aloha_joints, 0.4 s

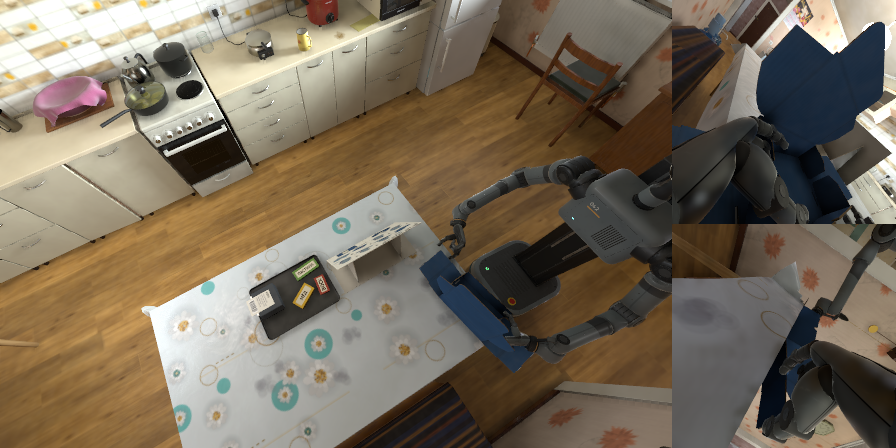R joints -12 31 0 107 109 -42 -165, 554 -239 36, 98 16 -11, -16 99 -1, 43, tips 17 6 124, 27 86 125, 6 44 75, -13 40 67. L joints 2 21 -3 100 89 -48 25, 570 127 74, 2 -99 -11, -99 -4 13, 54, tips 16 4 121, 27 -89 125, 6 -44 75, -13 -40 67. Torso joints 594. Base. Camera 1182 35 1403, -13 -43 -89, -90 42 -7
[0.030, 0.371, -0.055, 1.745, 1.557, -0.841, 0.431, 0.57, 0.016, 0.004, 0.121, 0.027, -0.089, 0.125, 0.006, -0.044, 0.075, -0.013, -0.040, 0.067, -0.205, 0.544, 0.009, 1.865, 1.904, -0.741, -2.882, 0.44, 0.017, 0.006, 0.124, 0.027, 0.086, 0.125, 0.006, 0.044, 0.075, -0.013, 0.040, 0.067, 0.594, 0.000, 0.000, 0.000]

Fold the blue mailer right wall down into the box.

[0.031, 0.356, -0.046, 1.714, 1.583, -0.846, 0.368, 0.54, 0.002, 0.001, 0.119, 0.027, -0.089, 0.125, 0.006, -0.044, 0.075, -0.013, -0.040, 0.067, -0.107, 0.541, -0.033, 1.781, 1.890, -0.722, -2.872, 0.45, 0.017, 0.005, 0.124, 0.027, 0.087, 0.125, 0.006, 0.044, 0.075, -0.013, 0.040, 0.067, 0.594, 0.000, 0.000, 0.000]
